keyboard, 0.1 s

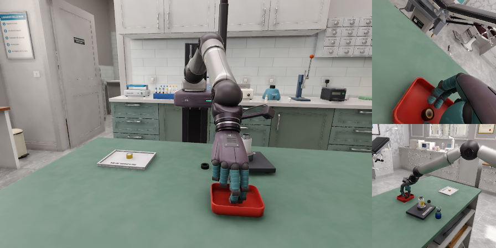R 113 262 404, 0 100 0, -6 0 -100, 29, tips 15 25 125, 24 68 125, 6 69 126, -10 40 65, -22 39 59. Camera 1131, 0 25 97, 100 -1 0

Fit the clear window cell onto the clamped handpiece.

> a6 r7 w5
